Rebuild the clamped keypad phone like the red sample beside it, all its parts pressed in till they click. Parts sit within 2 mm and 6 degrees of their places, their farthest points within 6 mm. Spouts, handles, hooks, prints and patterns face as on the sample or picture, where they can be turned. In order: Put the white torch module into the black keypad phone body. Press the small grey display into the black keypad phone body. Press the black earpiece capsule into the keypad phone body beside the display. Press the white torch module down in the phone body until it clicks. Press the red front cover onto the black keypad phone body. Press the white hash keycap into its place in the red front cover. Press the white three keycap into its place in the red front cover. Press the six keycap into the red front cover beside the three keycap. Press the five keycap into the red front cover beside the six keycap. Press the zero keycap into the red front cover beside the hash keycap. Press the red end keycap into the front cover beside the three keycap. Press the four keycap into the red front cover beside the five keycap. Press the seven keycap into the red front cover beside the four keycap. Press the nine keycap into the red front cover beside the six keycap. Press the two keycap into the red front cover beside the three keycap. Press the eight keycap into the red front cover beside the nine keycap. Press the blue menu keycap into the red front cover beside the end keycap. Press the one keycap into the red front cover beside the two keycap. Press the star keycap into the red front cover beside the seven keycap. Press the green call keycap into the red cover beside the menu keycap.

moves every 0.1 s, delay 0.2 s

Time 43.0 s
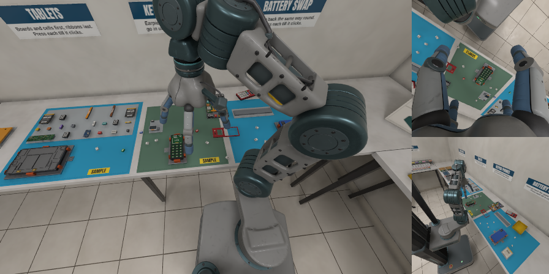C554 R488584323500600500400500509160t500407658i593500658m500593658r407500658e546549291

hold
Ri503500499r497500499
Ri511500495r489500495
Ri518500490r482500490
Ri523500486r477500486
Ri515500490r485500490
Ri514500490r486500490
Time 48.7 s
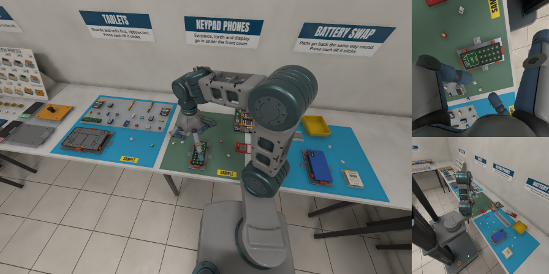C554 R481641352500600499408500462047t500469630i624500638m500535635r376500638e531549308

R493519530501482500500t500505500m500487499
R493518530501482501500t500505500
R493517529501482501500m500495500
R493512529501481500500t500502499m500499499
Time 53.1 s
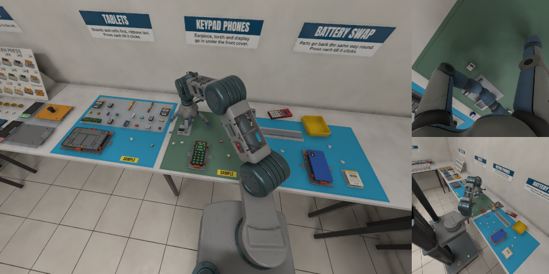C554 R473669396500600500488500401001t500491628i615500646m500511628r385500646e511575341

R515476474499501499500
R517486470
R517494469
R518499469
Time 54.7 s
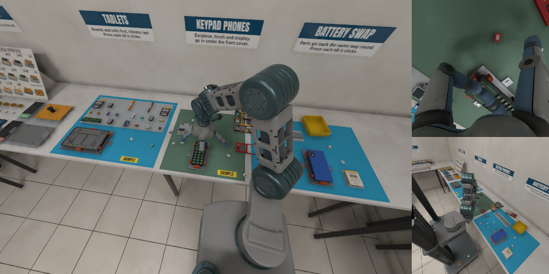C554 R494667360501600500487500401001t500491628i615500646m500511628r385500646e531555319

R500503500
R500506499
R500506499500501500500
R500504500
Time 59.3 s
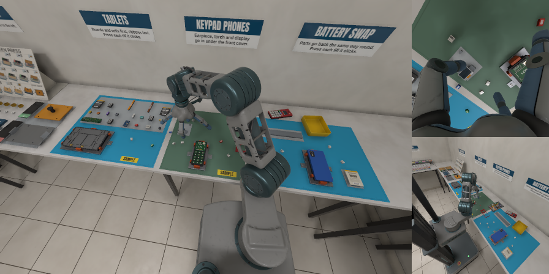C554 R469655378500600500487500401088t500449658i624500638m500556658r376500638e515562328

R481515514t500512500m500488500
R487516510t500512500m500487500
R492514506t500505500m500487500
R497508503t500505500m500488500
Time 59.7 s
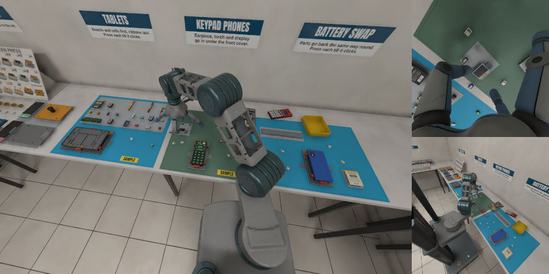C554 R460660385500600499487500401059t500464658i624500638m500542658r376500638e506569334

Rt500504499i499500501m500496499r501500501
Rt500506499i498500502m500497498r503500503
Rt500502500i500500501m500496499r500500501
R501501499t500502499i498500502m500493498r502500502
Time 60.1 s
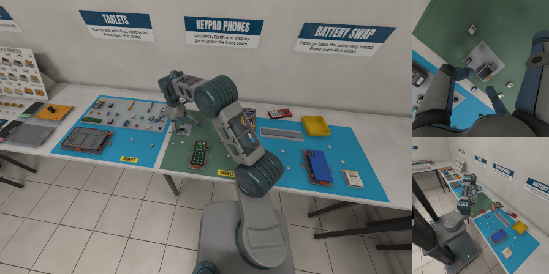C554 R458663386500600500487500401041t500471657i623500638m500531657r377500639e503572336

R506506497t500506497i494500505m500486496r505500504
R512510495500501500500t500501500i501500499m500499500r499500499
R510510496t500497501i503500497m500504502r497500497
R503507499t500495502
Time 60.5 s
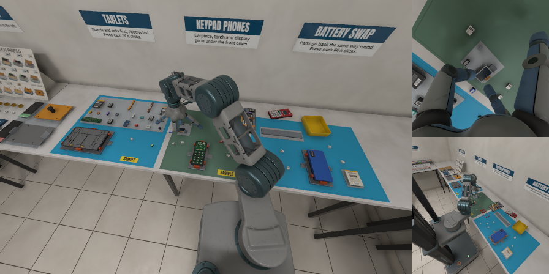C554 R460665385500600500487500401026t500476655i620500642m500522655r380500642e504572335

R500504500
Rm500502501
hold
R500500500t500504500m500496500
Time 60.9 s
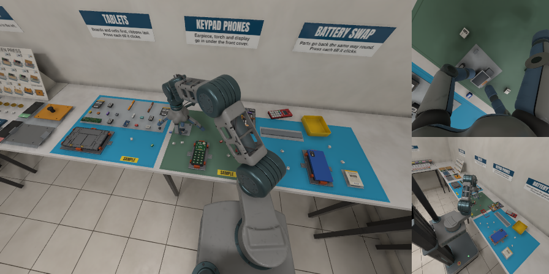C554 R462667384500600500486500401037t500472657i624500638m500527657r376500638e505572335

Rm500495500
Rt500504500m500495500
Rt500504500m500495500
Rt500504500m500495500
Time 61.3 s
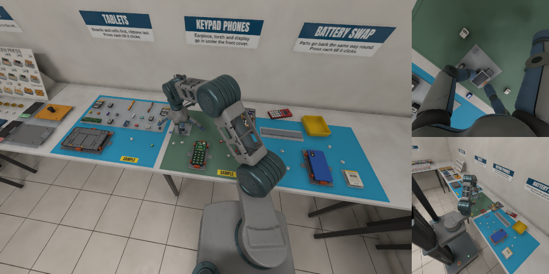C554 R462667384500600500486500401030t500475657i624500638m500524657r376500638e505572335

Rt500504500m500495500
Rt500504500m500495500
Rt500504500m500495500
Rt500504500m500495500
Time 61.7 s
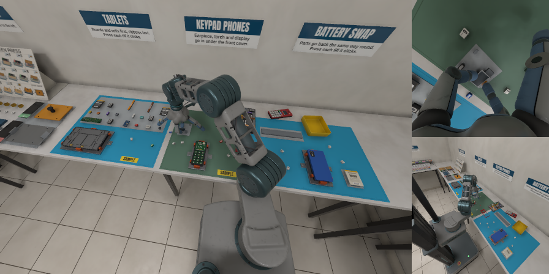C554 R462667384500600500486500401020t500480657i624500638m500519657r376500638e505572335

Rt500505500m500495500
Rt500505500m500494500
Rt500501500m500495500
Rt500504497i499500501m500493496r501500501
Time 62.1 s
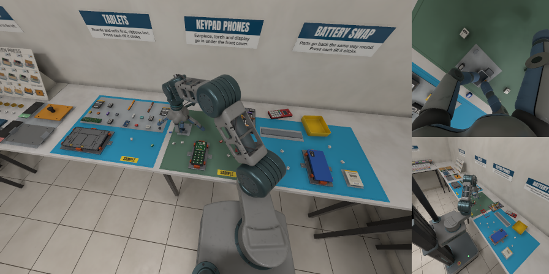C554 R462667385500600500486500401010t500484658i624500638m500514658r376500638e505572335

Rt500512493i497500503m500483489r504500504
Rt500519489i494500505m500473481r507500506
Rt500520488i493500506m500471480
Ri493500505r507500505
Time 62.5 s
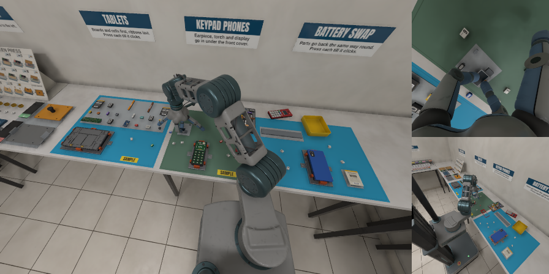C554 R462667384500600500486500401010t500484657i622500639m500513658r378500640e505572335

Ri493500505r507500505
Ri493500505r507500505
Ri493500505r507500505
Ri493500505r507500505
